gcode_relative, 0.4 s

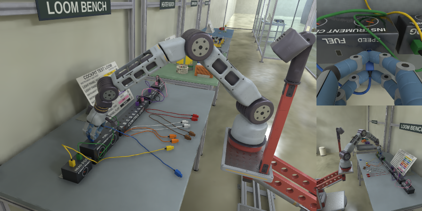R 946 324 123, 38 0 -92, 0 100 0, 0, tips 18 -5 146, 18 5 146, -18 10 147, -18 -8 147. Base. Camera 420 1015 679, 28 -86 -44, -94 -33 4

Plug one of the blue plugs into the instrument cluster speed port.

G91 G1 X-12.5 Y-0.4 Z-2.2
